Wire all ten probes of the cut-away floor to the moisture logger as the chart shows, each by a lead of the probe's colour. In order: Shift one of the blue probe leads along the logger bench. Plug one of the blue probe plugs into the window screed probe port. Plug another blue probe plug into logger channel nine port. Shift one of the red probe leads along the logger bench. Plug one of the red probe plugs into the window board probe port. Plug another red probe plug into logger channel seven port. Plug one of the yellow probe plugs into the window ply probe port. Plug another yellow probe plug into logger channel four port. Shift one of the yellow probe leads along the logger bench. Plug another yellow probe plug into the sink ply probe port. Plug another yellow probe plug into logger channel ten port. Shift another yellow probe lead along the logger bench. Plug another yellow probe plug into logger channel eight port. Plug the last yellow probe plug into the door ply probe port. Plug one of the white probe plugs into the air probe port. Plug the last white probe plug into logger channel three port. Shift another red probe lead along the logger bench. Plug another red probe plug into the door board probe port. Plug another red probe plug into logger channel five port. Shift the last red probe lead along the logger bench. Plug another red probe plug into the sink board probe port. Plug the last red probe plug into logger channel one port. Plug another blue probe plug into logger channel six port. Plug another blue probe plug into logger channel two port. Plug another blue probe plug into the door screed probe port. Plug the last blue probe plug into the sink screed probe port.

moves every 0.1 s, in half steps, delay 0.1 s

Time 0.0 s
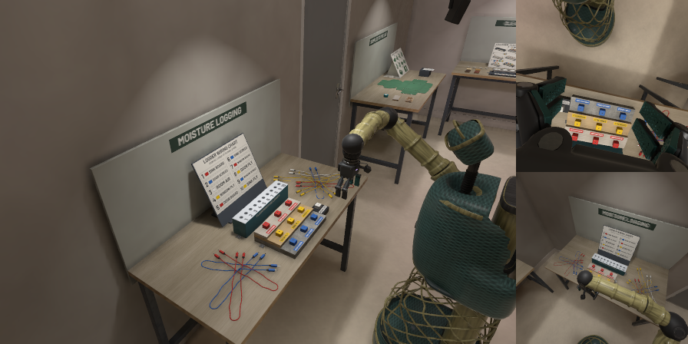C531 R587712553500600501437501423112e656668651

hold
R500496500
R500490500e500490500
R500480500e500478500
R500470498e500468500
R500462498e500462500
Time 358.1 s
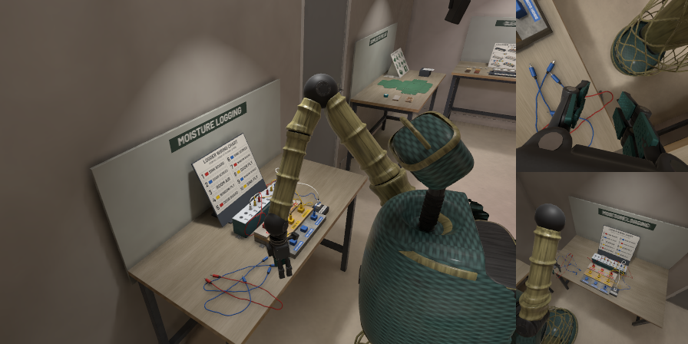C531 R511751477511599504533501406052e543591525

R502556467503446495500
R499558469503448495500
R497558470503448495500e437546454
R498554475503450495500e443544453
R499550479505456497500e452536451
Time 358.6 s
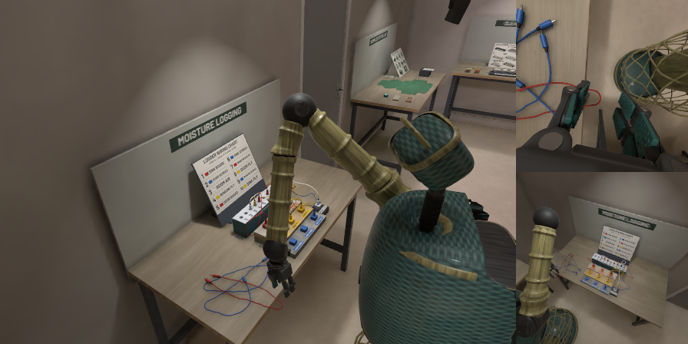C531 R511767469513598514575500434052e525603513

R498540483504466499500
R499528487502476500500
R499512496500488500500
hold
hold
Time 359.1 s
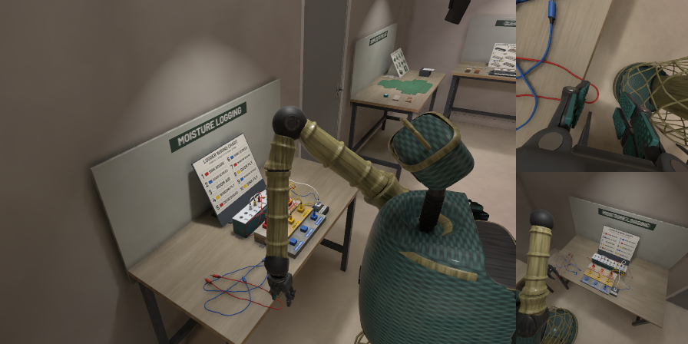C531 R510773467511598518586500449052e519608506

hold
R499522504504508499466
R498544508507514496500
R498552508507512496500e464544477
R498546508504508499500e472536481
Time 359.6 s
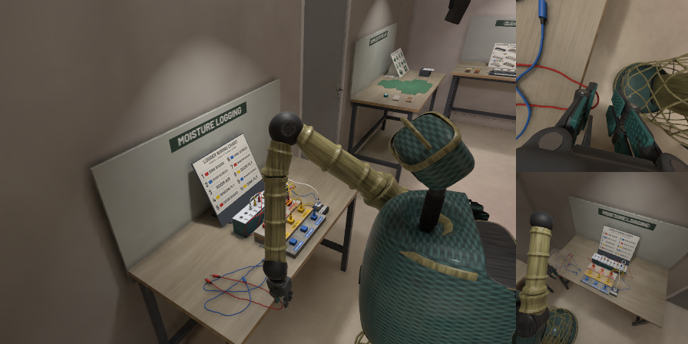C531 R510781468514597521582500443018e514614503

R501534504
R500522498
hold
hold
R500500500
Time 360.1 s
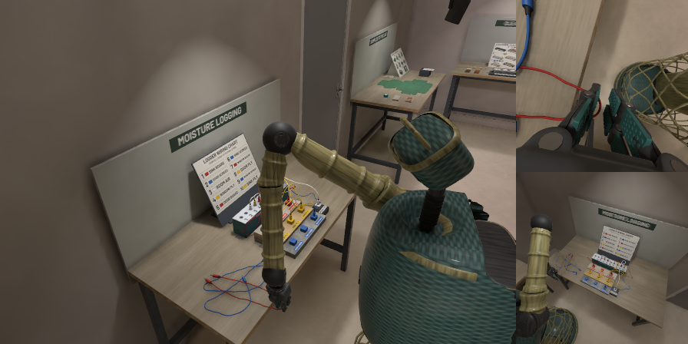C531 R510786469515597521581501442018e511618500

R502500500500500500482
hold
hold
hold
hold
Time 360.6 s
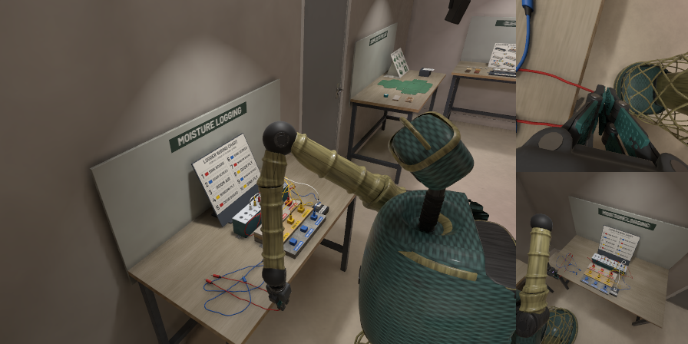C531 R510786469515597521581501442003e510618500

hold
R493480504
R486456509
R483430510e541454551
R486410509e553444560
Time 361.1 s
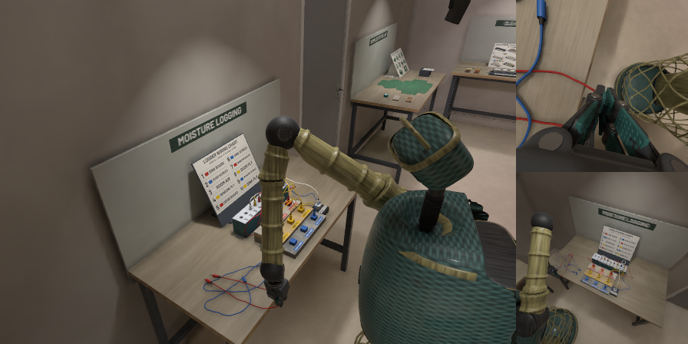C531 R508777470514597521581501442003e516612506

R490400508e562438556
R493398504e566440551
R495398503e568444550
R495398503500500500500e569450548
R493400504
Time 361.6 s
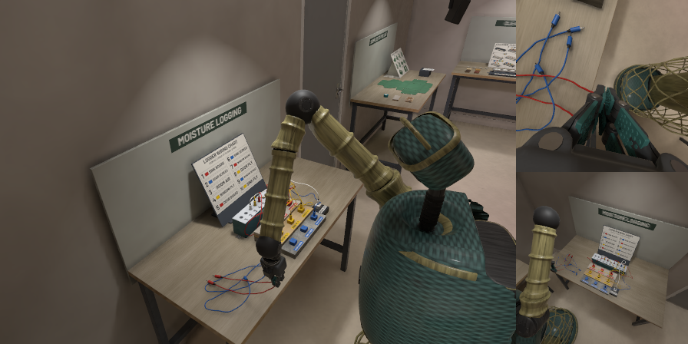C531 R505749472514597521581501442003e535596519

R488398507498500500500
R483400510e567466547
R478404513e560474541
R473412518e551480535
R467420519500500500500e542486531
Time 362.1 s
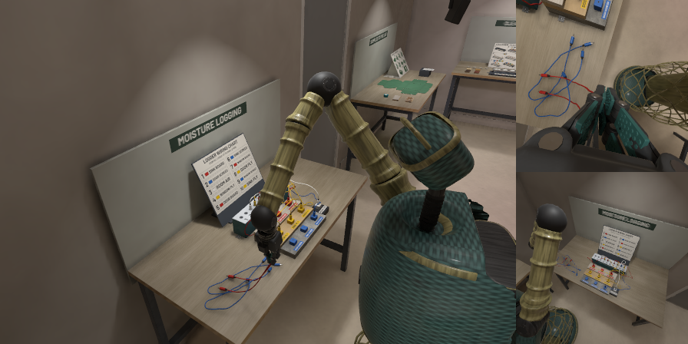C531 R500723475513597520581501442003e553586531

R464438522
R461452524
R461460524500500500500
R462464522
R462466522
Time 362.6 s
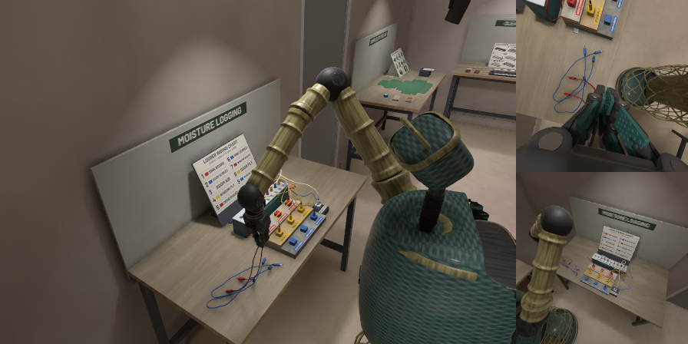C531 R490709482513597519581500442003e558586536

R463466524
R461468524e503508515
R461470524
R463470524500500502500
R466468521
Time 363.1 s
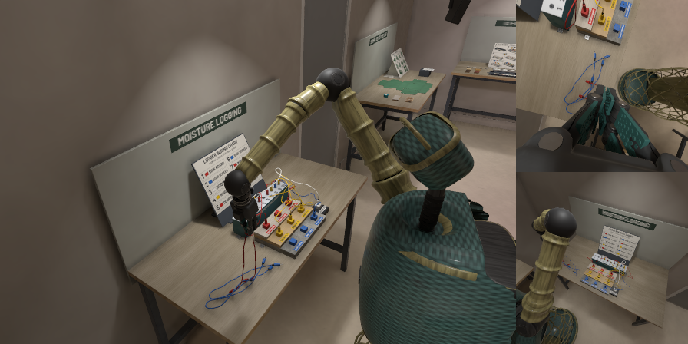C531 R480700489513597519581500442003e559587539

R471462518
R476456515
R486448509
R495440503498500501500e521490507
R500432498e525490508
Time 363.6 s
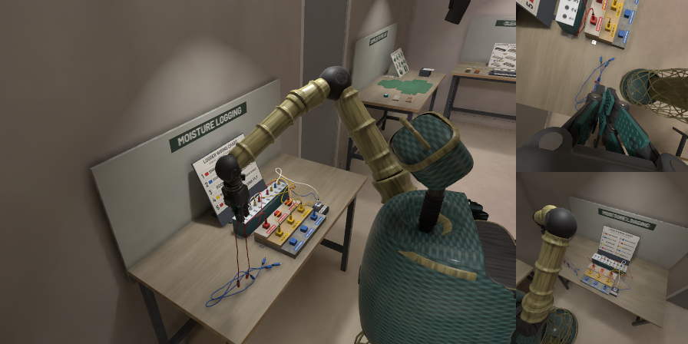C531 R474687492512598518581501442003e563585540

R502434499e524488502
R500446500
R500462500
R500480498500500500500
hold
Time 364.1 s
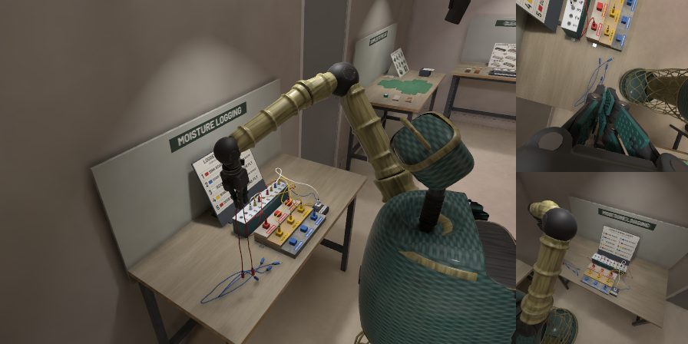C531 R475675492512598517581501442003e568583540

R500500500
hold
hold
hold
hold
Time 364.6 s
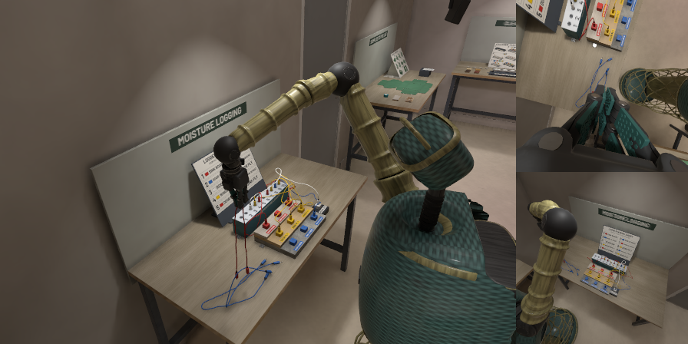C531 R475675492512598517581501442003e568583540

hold
hold
hold
hold
hold
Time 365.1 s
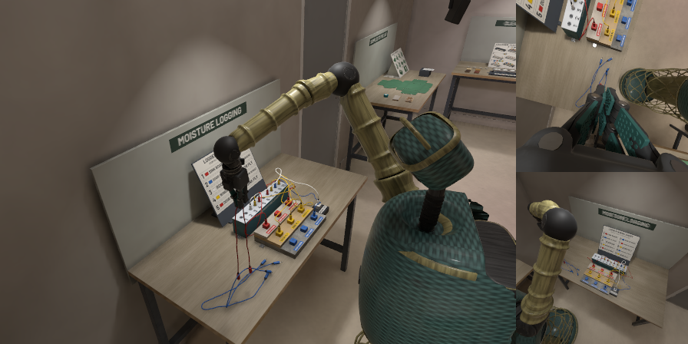C531 R475675492512598517581501442003e568583540

hold
hold
hold
hold
hold
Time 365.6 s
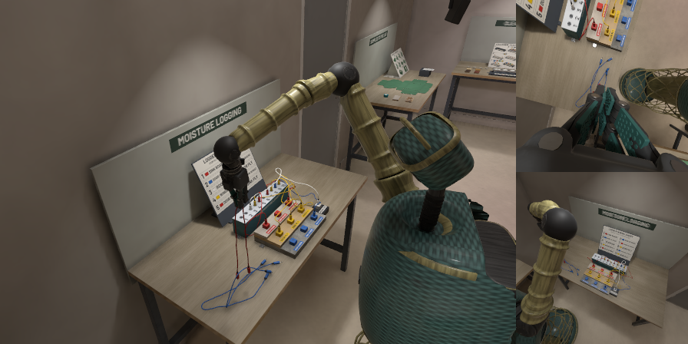C531 R475675492512598517581501442003e568583540

hold
hold
hold
hold
R500432500
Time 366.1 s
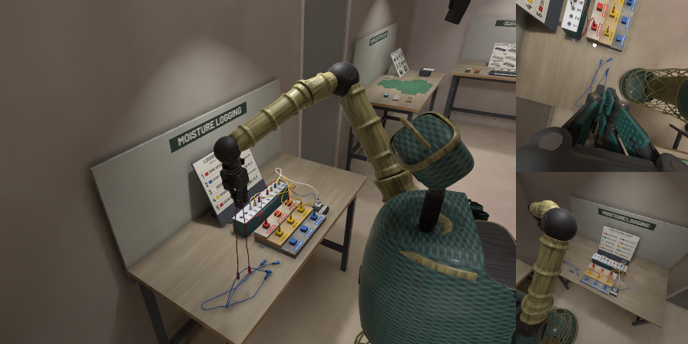C531 R475675492512598517581501442003e568583540

R500386500e533478492
R503470497e505498503
R503574497
R493524502
R494428501
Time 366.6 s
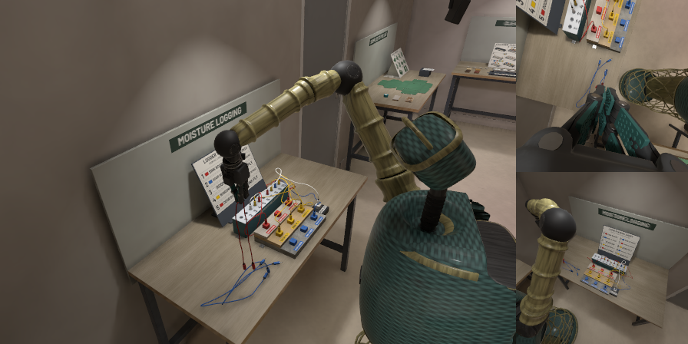C531 R474669492512598518581500442003e570581539

R507474496e505500503
R510580494e474522514
R495592503
R489538503
hold
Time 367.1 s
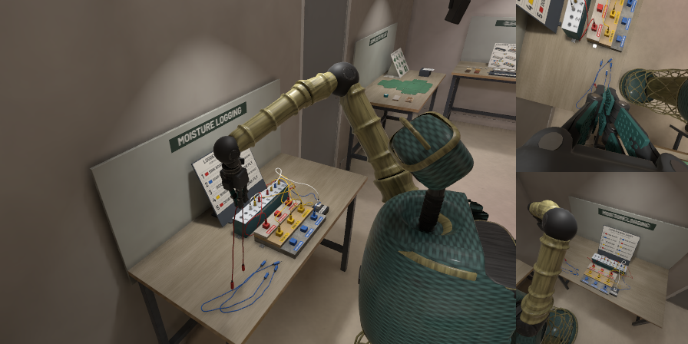C531 R473676493512598517581500442003e567583540

hold
R505498497
hold
R493504502
R498502501
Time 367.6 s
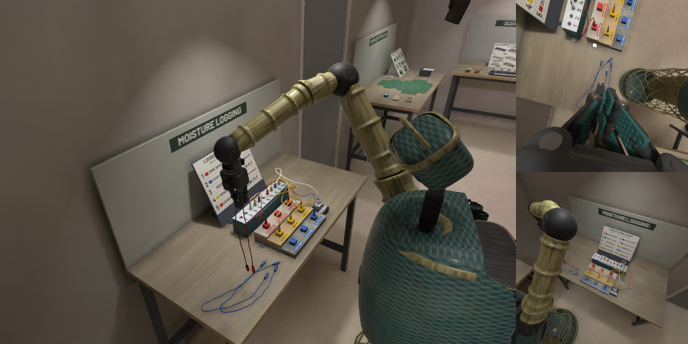C531 R474675492512598517581500442003e567583540

hold
hold
R498502501
hold
hold
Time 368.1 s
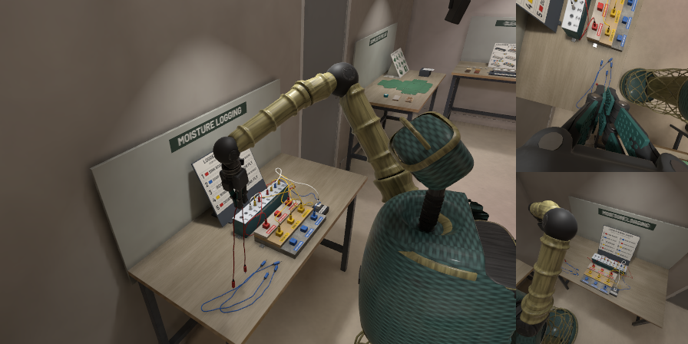C531 R474675493512598517581501442003e567583540

hold
hold
hold
hold
hold
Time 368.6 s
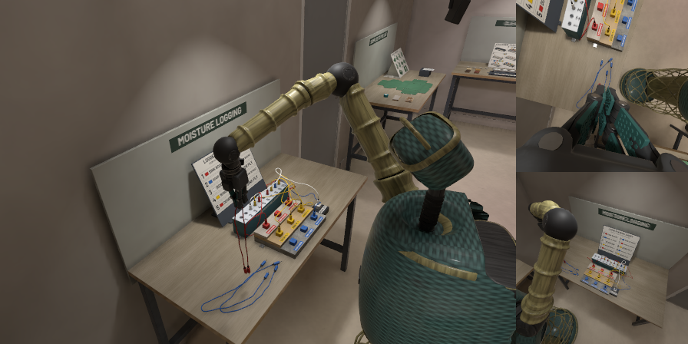C531 R474675492512598517581501442003e567583540

hold
hold
hold
hold
hold
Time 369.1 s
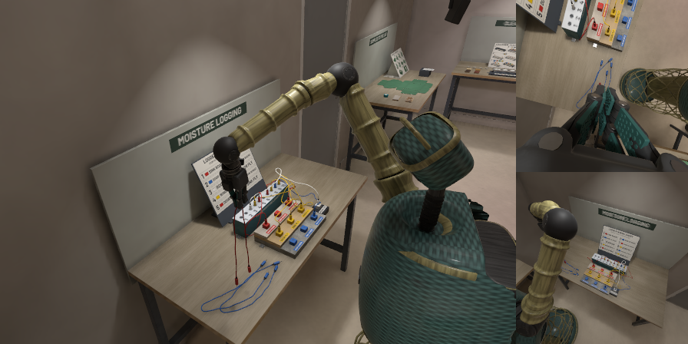C531 R474675492512598517581501442003e567583540

hold
hold
hold
hold
hold
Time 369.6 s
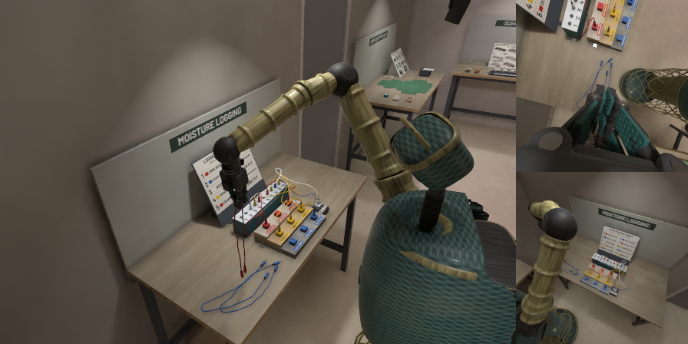C531 R474675492512598517581501442003e567583540

hold
hold
hold
hold
hold
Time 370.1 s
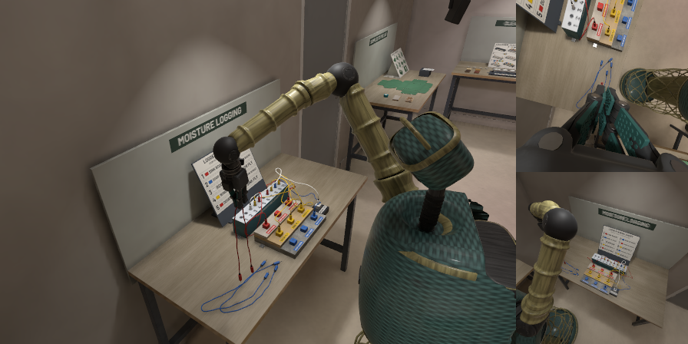C531 R474675492512598517581501442003e567583540

hold
hold
hold
hold
hold
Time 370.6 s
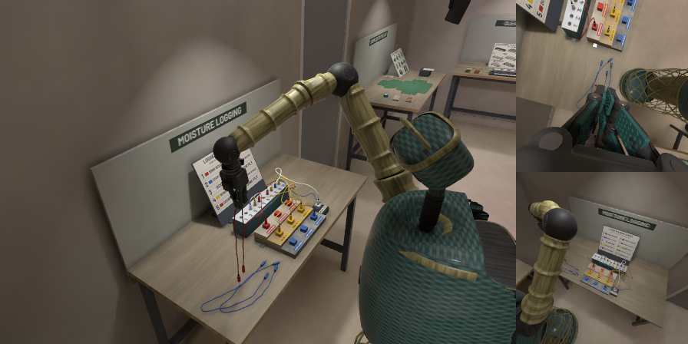C531 R474675492512598517581501442003e567583540

hold
hold
hold
hold
hold
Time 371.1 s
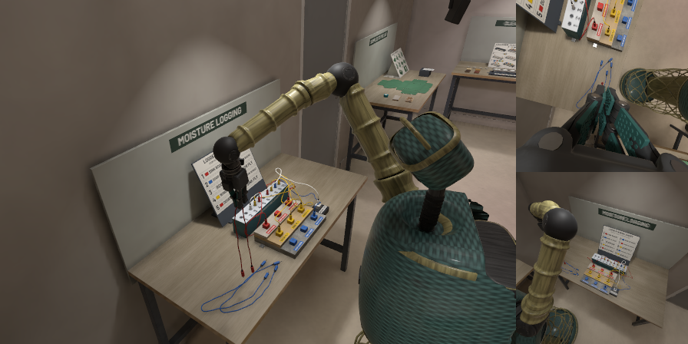C531 R474675492512598517581501442003e567583540

hold
hold
hold
hold
hold
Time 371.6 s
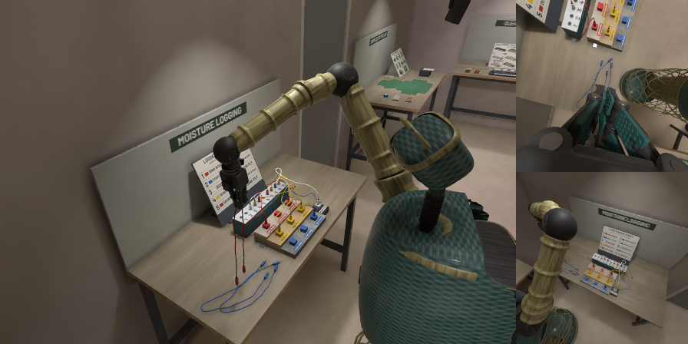C531 R474675492512598517581501442003e567583540

hold
hold
hold
hold
hold
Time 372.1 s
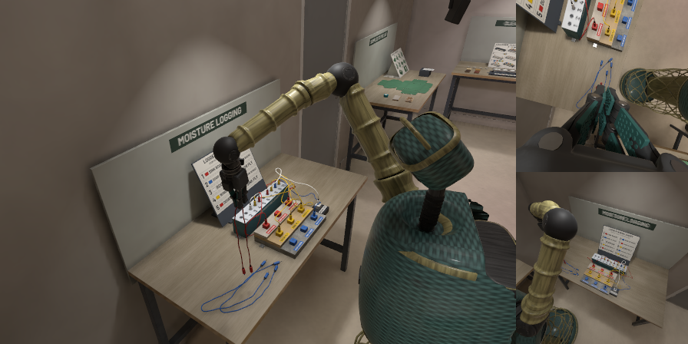C531 R474675492512598517581501442003e567583540

hold
hold
hold
hold
hold
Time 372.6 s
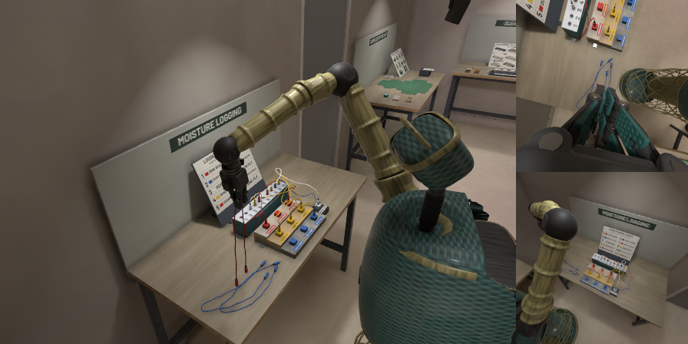C531 R474675492512598517581501442003e567583540

hold
hold
hold
hold
hold
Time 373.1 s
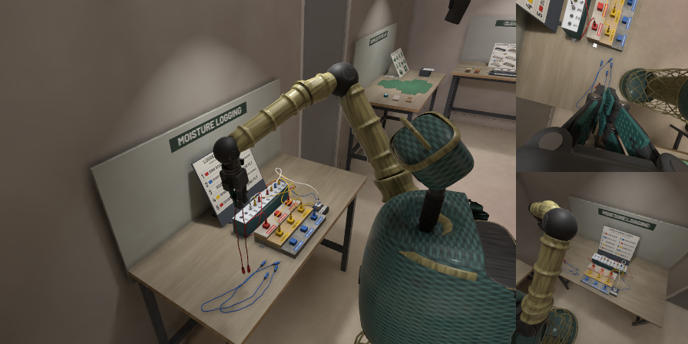C531 R474675492512598517581501442003e567583540

hold
hold
hold
hold
hold
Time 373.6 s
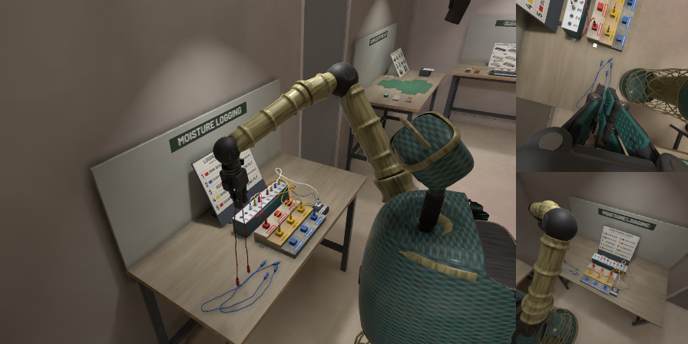C531 R474675492512598517581501442003e567583540

hold
hold
hold
hold
hold
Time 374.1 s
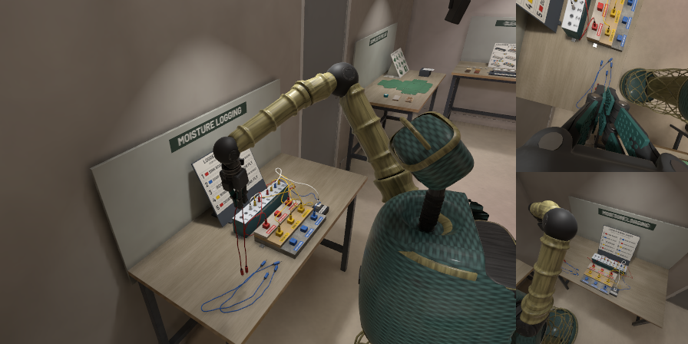C531 R474675492512598517581501442003e567583540

hold
hold
hold
R478498507502496499500
R455498514505492497500
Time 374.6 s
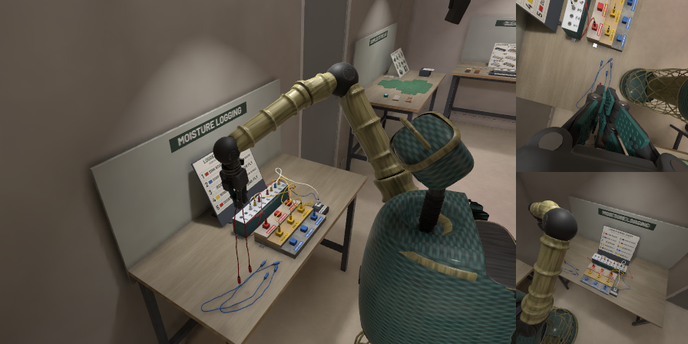C531 R473675493512598518582501443003e566584539

R446500518505490495500
R446500518507490498500
R448498518507490498500e460516486
R446498518509488498500e459518484
R426498525511484497500e446522475
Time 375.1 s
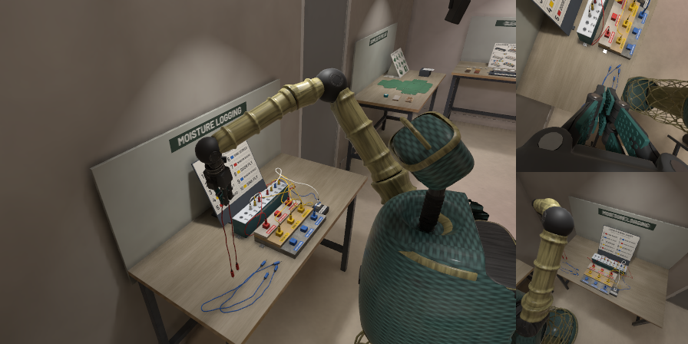C531 R458675499514596525587500451003e554588535

R406500533512482495500e434530466
R397500535514480495500e429536460
R396500537515480497500e430538458
R396496537515480497500e430540456
R396496537515478497500e431544454
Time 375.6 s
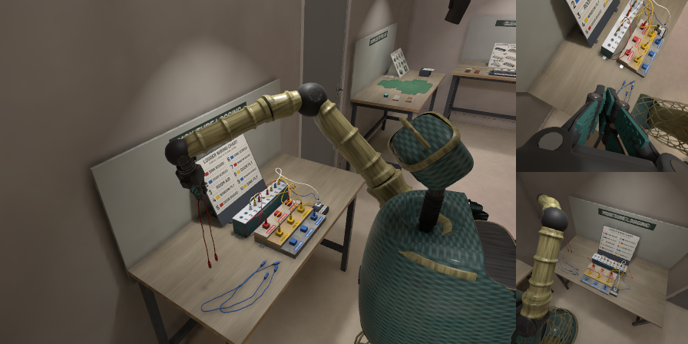C531 R431674509514592538594499467003e535598525

R396500537516478500500e435546453
R394500536516480500500e436554451
R394498536516480500500e434560449
R399498535516478500500e438562450
R419500528514482501500
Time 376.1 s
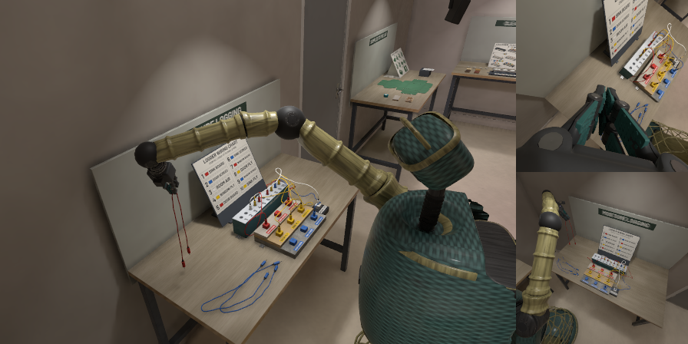C531 R402674520508585551599499486003e516615512

R440500520512486503500
R448496518510488502500
R448496518508488500500
R444500517508488500500
R451506517510490502500
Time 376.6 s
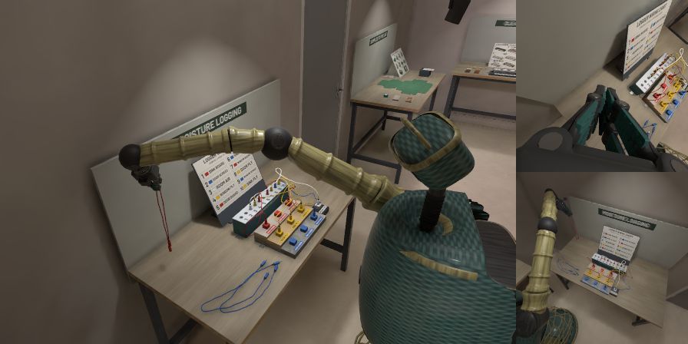C531 R387674526503581558600499497003e505628503

R483530510
R517554504e514482536
R540572504498498501500e529466560
R553584503490500500500
R561588502486500499500
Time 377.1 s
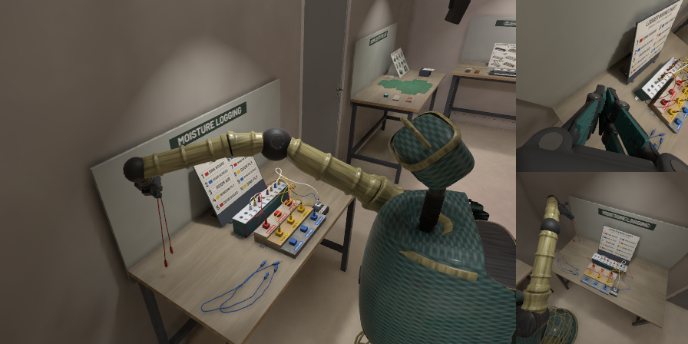C531 R391690527500581559600500500003e509625511

R567582502484500500500
R573578503482500500500e539478575
R575576506484502498500e538488573
R572578507486502499500e535494568
R571578503486500499500
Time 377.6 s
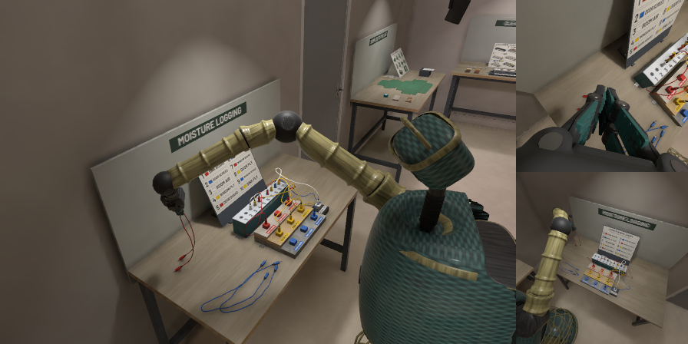C531 R411712528500588548600501500003e520619530

R574576501486500499500
R575574504488502499500
R575578504490502498500e527508552
R571578503490500498500e525512551
R571578503490500500500e524512547
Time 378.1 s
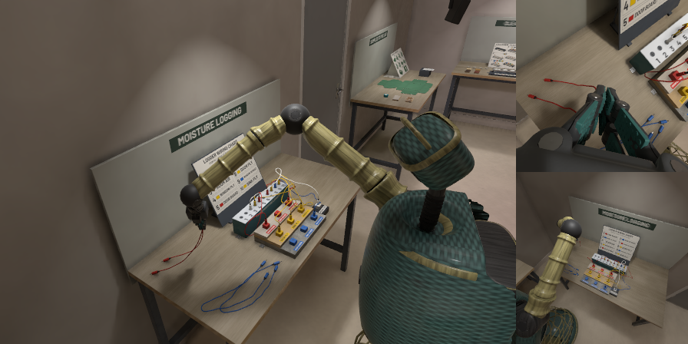C531 R431734529500592539600500500003e528620544

R574574501490500500500e522512544
R574574499490500500500e521516542
R574576501490500500500e519518540
R573578503490500498500e517522539
R571578503490500498500e515524539
